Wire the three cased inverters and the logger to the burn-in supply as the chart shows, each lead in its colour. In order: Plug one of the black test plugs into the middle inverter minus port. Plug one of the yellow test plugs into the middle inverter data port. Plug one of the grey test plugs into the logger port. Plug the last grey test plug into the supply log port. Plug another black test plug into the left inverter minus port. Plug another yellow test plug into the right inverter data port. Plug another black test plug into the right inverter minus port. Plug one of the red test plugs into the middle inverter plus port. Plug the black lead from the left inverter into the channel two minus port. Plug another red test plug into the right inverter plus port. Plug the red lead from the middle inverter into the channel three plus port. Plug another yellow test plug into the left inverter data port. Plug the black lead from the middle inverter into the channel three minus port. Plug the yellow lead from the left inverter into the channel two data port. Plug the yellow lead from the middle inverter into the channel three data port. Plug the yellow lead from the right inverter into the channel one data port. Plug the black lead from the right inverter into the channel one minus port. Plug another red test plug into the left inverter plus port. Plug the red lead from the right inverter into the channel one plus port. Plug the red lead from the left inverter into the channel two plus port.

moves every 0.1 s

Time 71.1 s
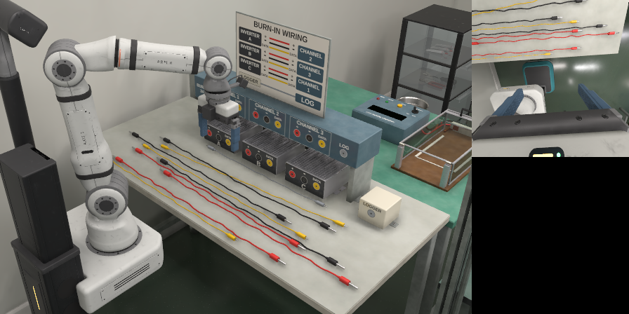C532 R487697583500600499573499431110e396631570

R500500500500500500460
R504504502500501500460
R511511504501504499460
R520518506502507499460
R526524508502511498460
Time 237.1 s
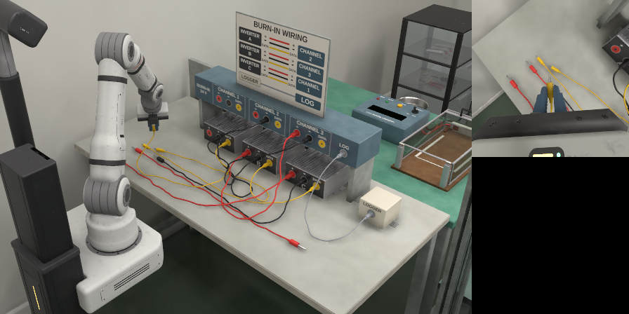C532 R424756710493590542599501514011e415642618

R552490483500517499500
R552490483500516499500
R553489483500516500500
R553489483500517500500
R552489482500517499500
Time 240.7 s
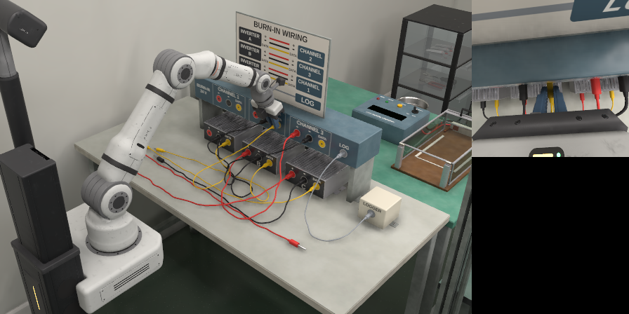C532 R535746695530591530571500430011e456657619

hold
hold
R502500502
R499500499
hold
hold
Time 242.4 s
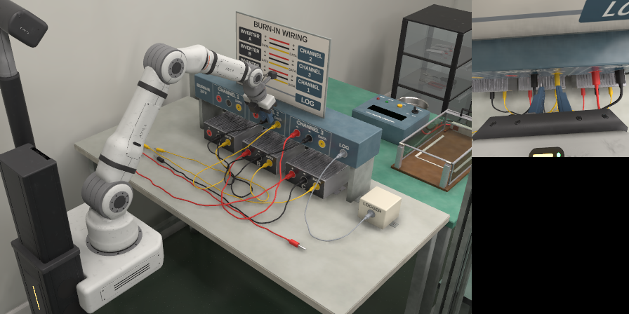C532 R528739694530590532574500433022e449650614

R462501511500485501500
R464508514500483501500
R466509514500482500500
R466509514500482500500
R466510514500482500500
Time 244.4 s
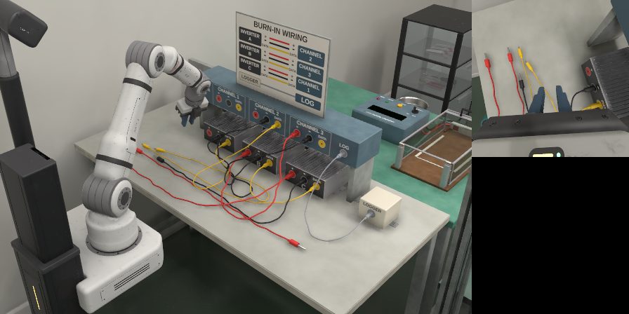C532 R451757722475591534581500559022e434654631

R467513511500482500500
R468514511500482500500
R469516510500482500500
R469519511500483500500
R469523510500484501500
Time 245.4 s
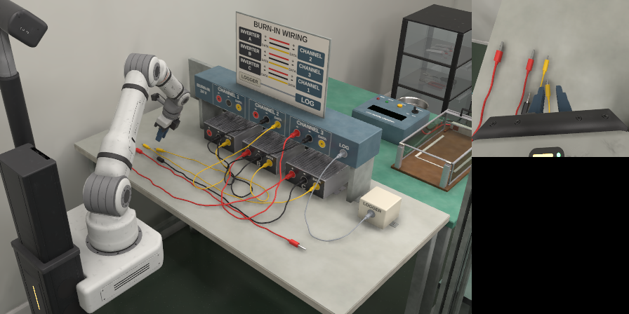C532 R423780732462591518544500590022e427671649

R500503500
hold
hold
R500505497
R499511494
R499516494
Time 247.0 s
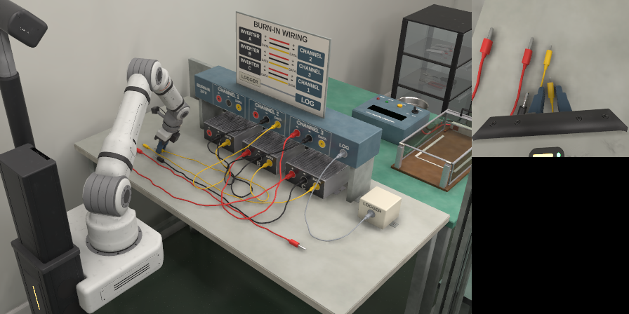C532 R423792730462591518544500590022e428676653

hold
hold
hold
hold
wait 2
R504493496
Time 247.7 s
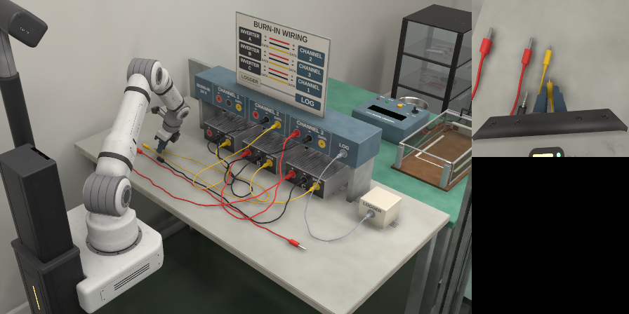C532 R423792730462591519545500590011e428676653

R509483492500500500500
R516472487501502500500
R522467482500504500500
R528465479499508500500
R531467476499513500500
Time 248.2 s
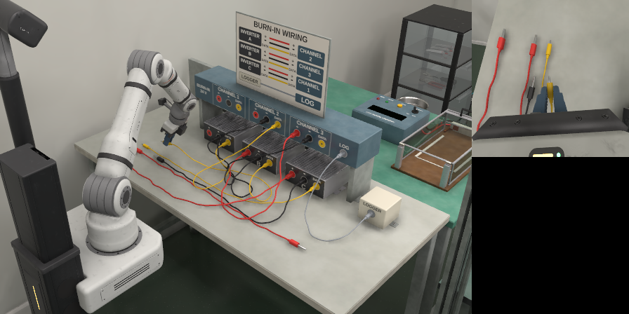C532 R433778722463591521551500586011e431664643

R534470474500516500500
R536473474500518500500
R537477473500519500500
R538481472500519500500
R539484470499518500500
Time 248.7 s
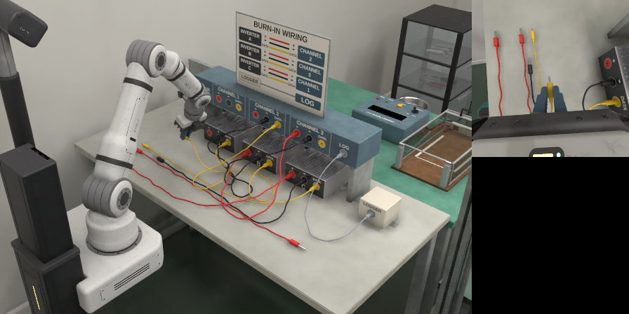C532 R452764707472590533577500564011e436651625

R541486470499518500500
R541488470500519500500
R541489469500519500500
R541489469500519499500
R541489469499519499500
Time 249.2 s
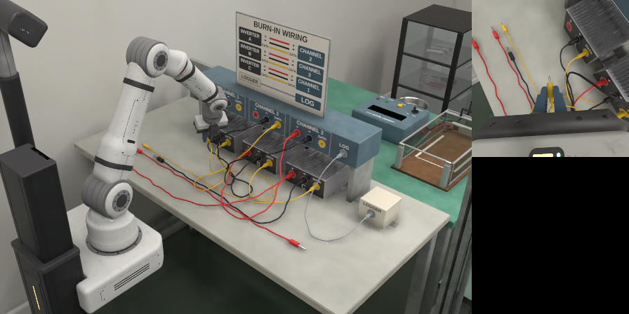C532 R475757690485590541594500533011e439644611

R541489469499519500500
R541490469500518500500
R541489469500519500500
R541489469500519500500
R541489469500519499500
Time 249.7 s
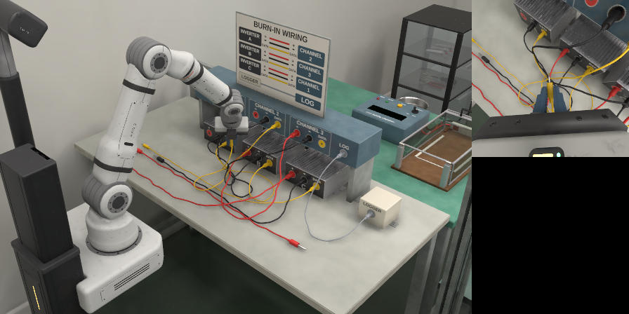C532 R495752675499590543600501502011e441641600

R541489468499519499500
R541489468499519500500
R541489468500519500500
R541489468500519500500
R541489468500519499500
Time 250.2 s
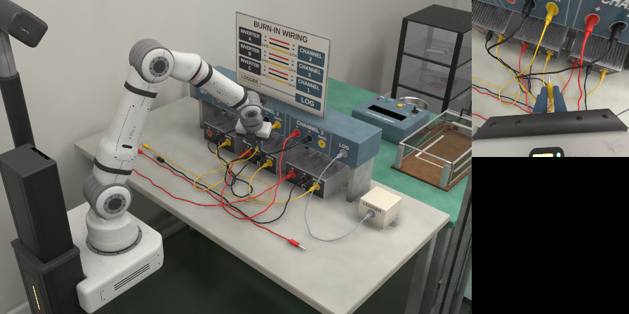C532 R519745656515590540593501463011e444640593

R541489468500519499500
R542490468500518500500
R545492473499517500500
R548496481499515499500
R547503500500511499500
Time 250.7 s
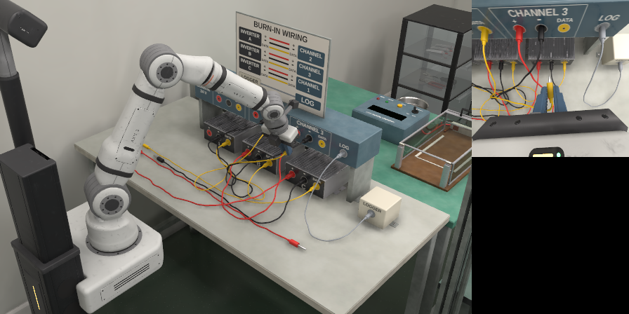C532 R544741641528590533576500435011e452643590

R544510517500507500500
R538513527
R531511529500501499500
R522506523
R514502516
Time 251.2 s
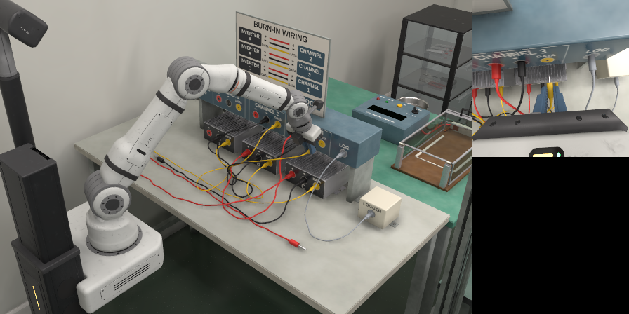C532 R563746652530590531571500430011e468655599

R507500508
hold
hold
R499500500
R500500501
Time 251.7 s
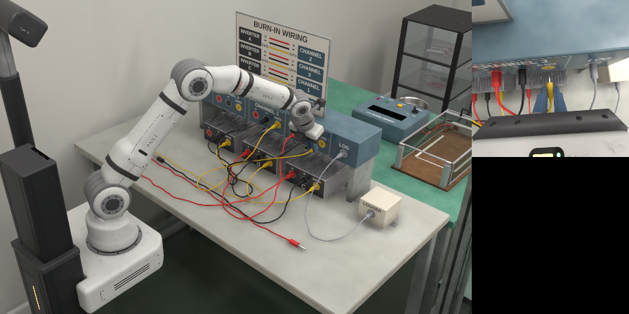C532 R565746655531590531571500430011e469657600

R503499504
R507499507
R507500508
R506500506
R506499505
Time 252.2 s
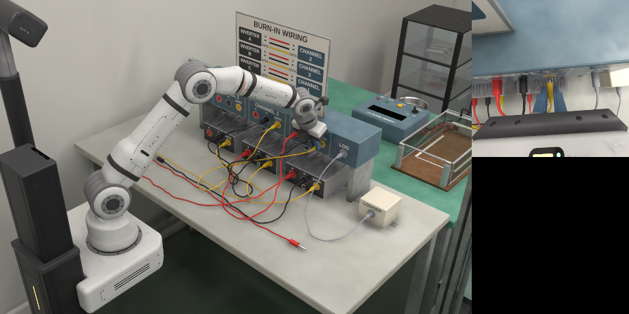C532 R568746658530590531571500430011e471660602

R507499506
R507500509
R508500509
R507500508
R507500508
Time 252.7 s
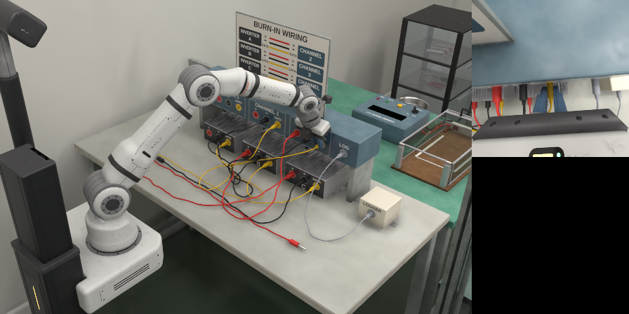C532 R570746660530591530571500430011e474663604

R505500506
hold
hold
R501500502
R498500499
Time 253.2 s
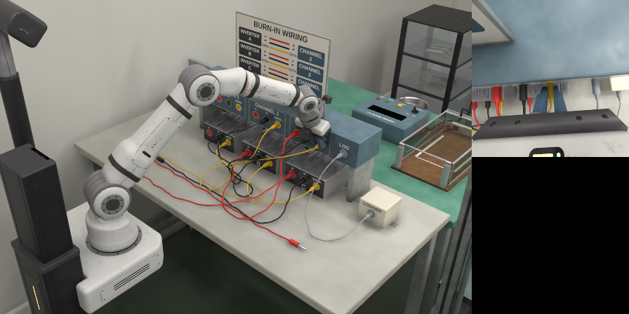C532 R570746660530590530571500430011e474663604

hold
hold
R498500499500500501511
hold
hold
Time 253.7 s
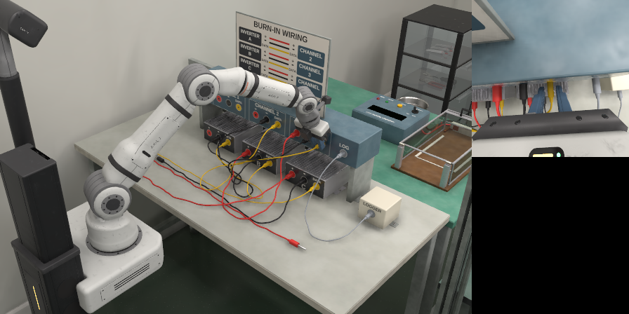C532 R570746660530590531571500430022e473662604

hold
R499498499
R496491497
R491483496
R480476497500499500500
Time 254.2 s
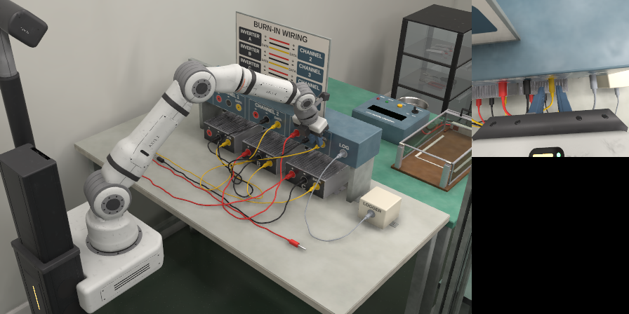C532 R567741659530590531571500430022e471659602

R468475501500497500500
R457482509500495500500
R452492516500492500500
R450499520500488500500
R449502521500486500500
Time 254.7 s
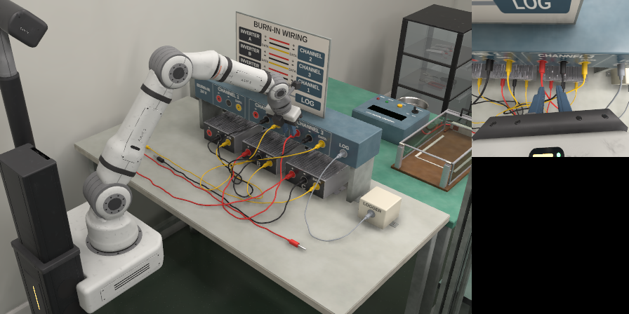C532 R542735666526590535581500442022e455648600

R448503521500485501500
R449503521500485501500
R449503521500484500500
R449503521500484500500
R449504522500485501500
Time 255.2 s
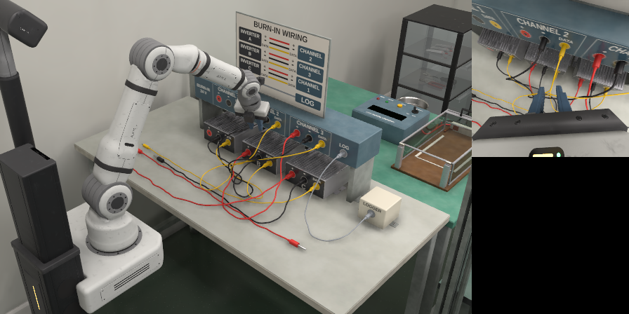C532 R514737677515590541594500467022e443642600

R450506522500485501500
R450507522500484500500
R450507523500484500500
R451508524500485501500
R452510524500485501500
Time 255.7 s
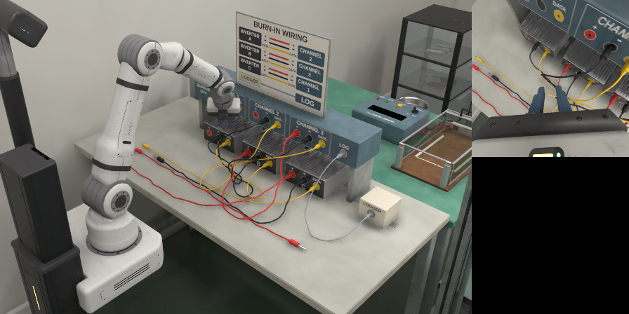C532 R487741690502590543600500496022e435640604

R452512524500485500500
R452513524500485500500
R453514525500484501500
R454515525500484501500
R455516526500485500500
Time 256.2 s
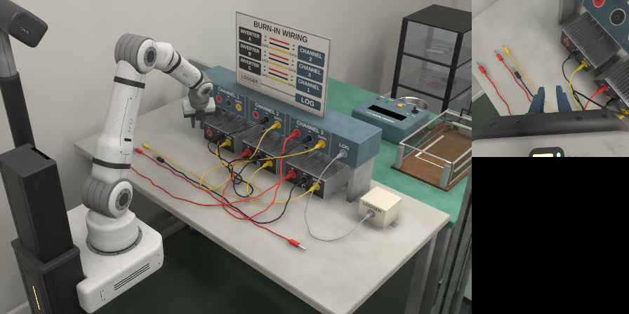C532 R461749704490590541597500525022e431642612

R455517526500485500500
R456518526500485500500
R457519526500485501500
R457520526500484501500
R457520526500484500500
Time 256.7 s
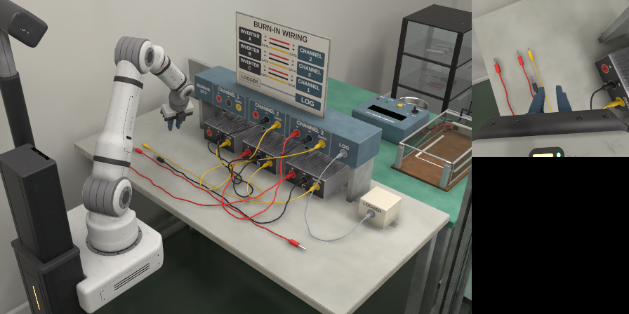C532 R437760718478591536585500552022e427649626

R457521526501485500500
R458521526501486500500
R459523526500488500500
R460524525500490501500
R465524522500493501500
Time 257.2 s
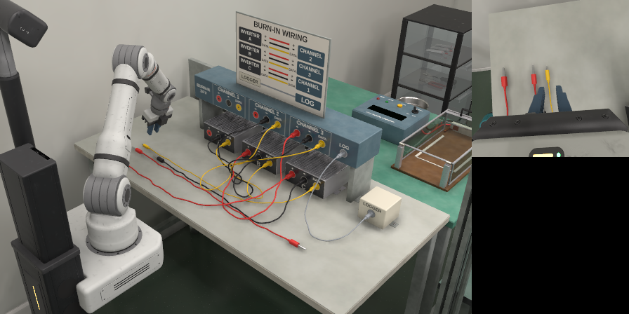C532 R415772732470591530571500570022e420660642

R472523519
R481520513501499500500
R489515507
R496508502
hold
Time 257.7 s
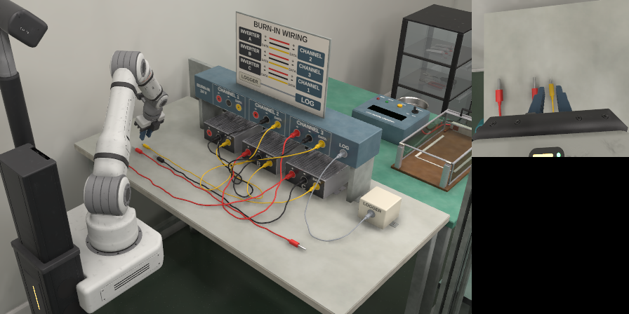C532 R407780737470591530570500571022e417668649

R500500500
hold
R500501500
R501506500
R501511500
R501516500
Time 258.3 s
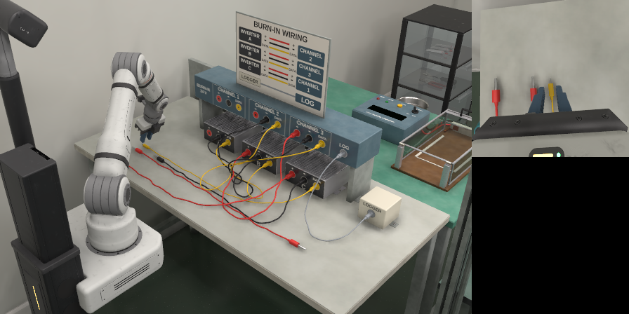C532 R408784737470591530570500571022e417669650

R500518500
R500516500
R500512500
R500507500
R500505500
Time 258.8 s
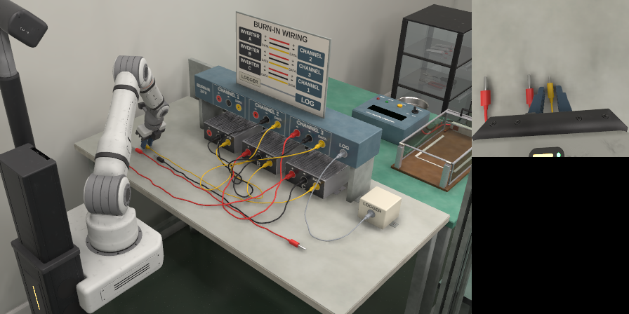C532 R408791737470591530570500571022e417674653

R500504500
R500503500
hold
R500501500
R500501500500500500478
hold
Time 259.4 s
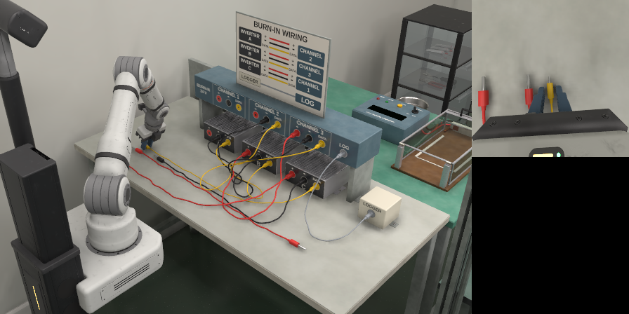C532 R408792737470590530570500571019e417674654

hold
hold
hold
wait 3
R503492498
R509483497
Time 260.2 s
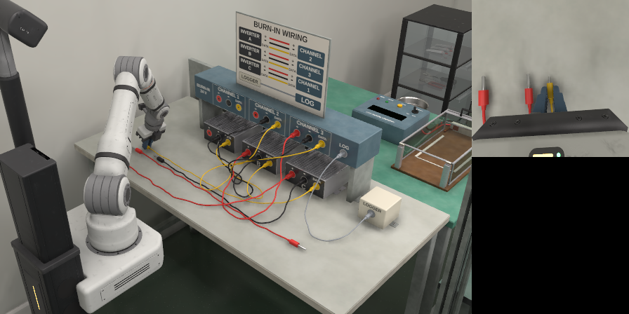C532 R408792737470591530570500571011e418673653

R516472496500506500500
R521468494500512500500
R523469494500516500500
R525474494499518500500
R525477494499518500500
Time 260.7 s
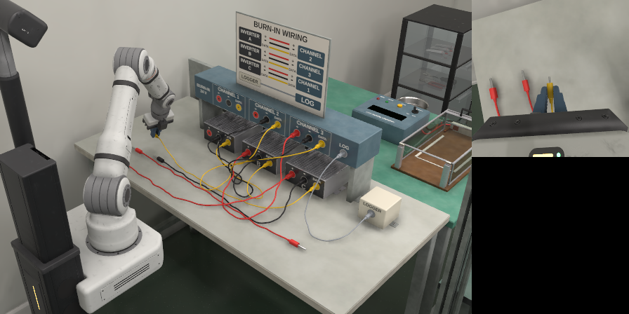C532 R418777735476590535582500557011e420663644

R526478493500519500500
R528479492500519500500
R529480492500519500500
R530482493500519500500
R530483492500519499500
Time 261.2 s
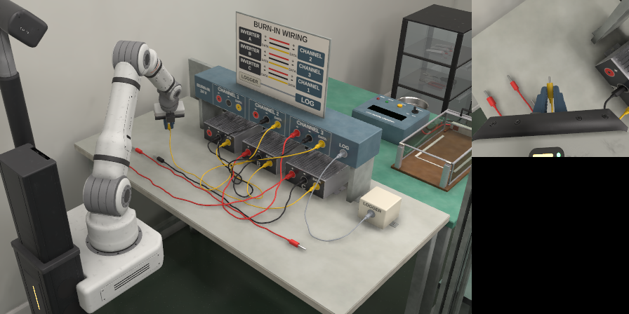C532 R435764730491590542598501521011e423655635

R530484491500518499500
R531485491500519500500
R532487491500519500500
R532487491500519500500
R532487490500519500500
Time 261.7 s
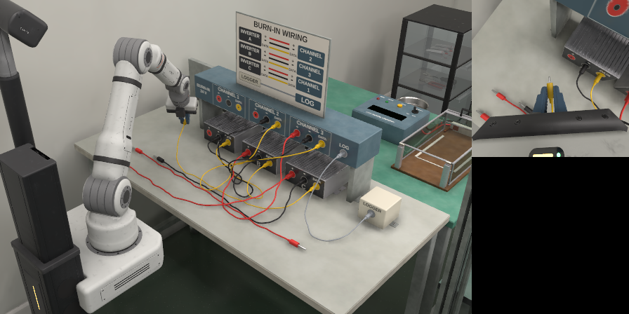C532 R452757725506590543599500485011e425650628

R532487490500519500500
R532487490500519499500
R532487490500519499500
R532487490500519500500
R533487490500519500500
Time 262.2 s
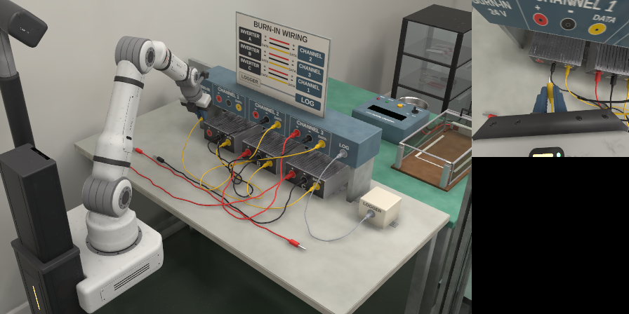C532 R470749720521590538587500451011e428648624

R536488491500519500500
R538489495500517500500
R537494506500512500500
R534500517500507499500
R526502519
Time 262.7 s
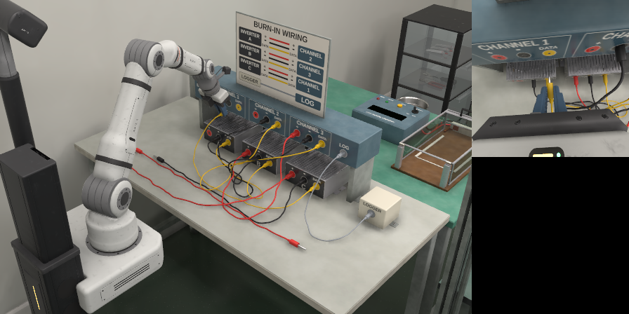C532 R489745721530590531572500430011e435652628

R516501514
R507499507500500500500
hold
hold
hold
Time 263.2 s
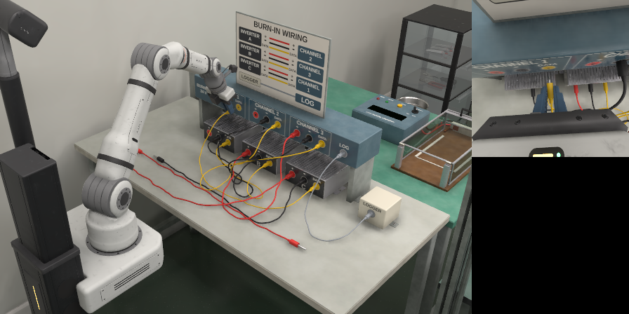C532 R494746725531590531571500430011e437656631

hold
hold
R504500504
R509499508
R509500508
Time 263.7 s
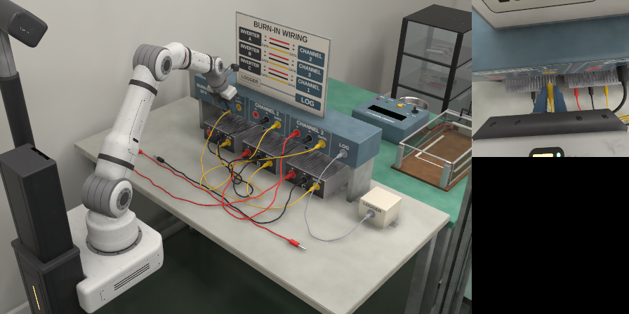C532 R496746727530590531571500430011e439657632

R506500506
R505499506
R506500507
R508500508
R508500508
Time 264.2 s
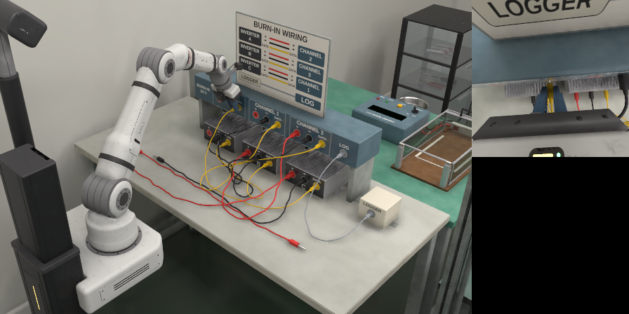C532 R499746730530591530571500430011e441661635

R508500508
R508500508
hold
hold
R502500502
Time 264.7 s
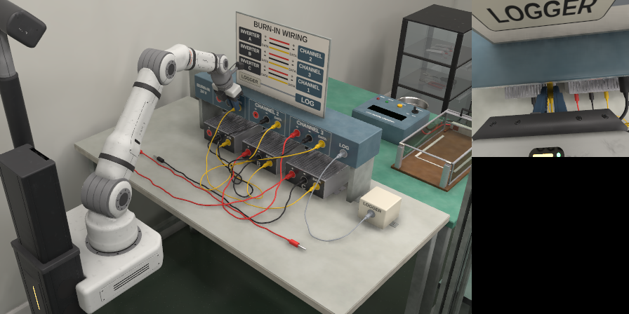C532 R499746731530591530571500430011e441662636

R499500499
hold
hold
R499499499500500500513
hold
hold
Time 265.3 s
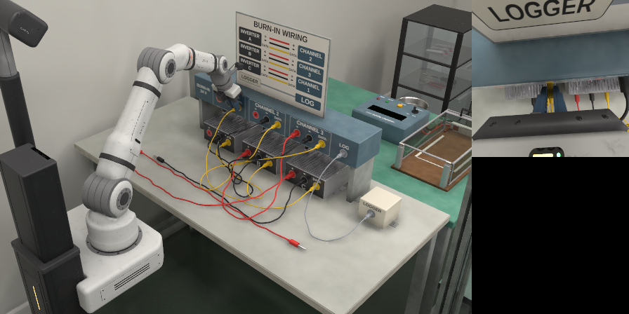C532 R499746731530590531571500430011e441661635

hold
R499500499
hold
R499498499
R496491497
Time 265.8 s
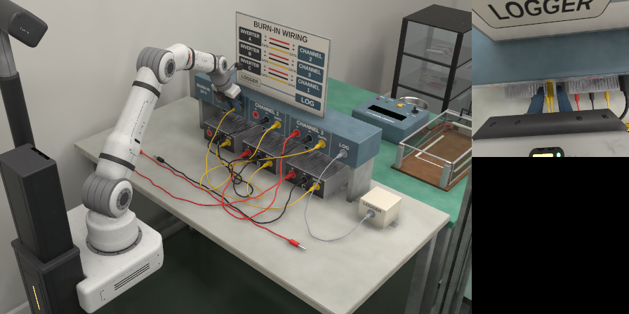C532 R499745730530590531571500430024e441660635

R490484493
R478483488
R467488485500499500500
R461501486500494500500
R461513489500488500500
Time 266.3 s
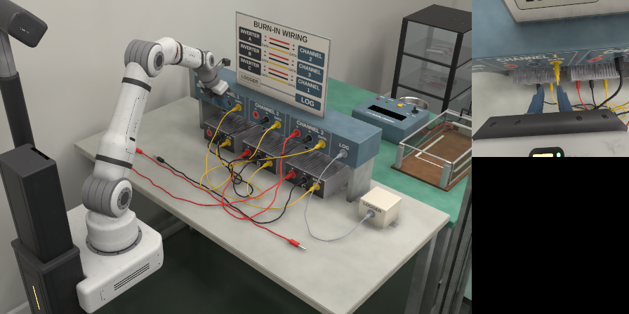C532 R485740724530590533574500433024e433651627

R468518492499483500500
R473516494499481500500
R476513495500481501500
R476513495500481501500
R476514495500481500500
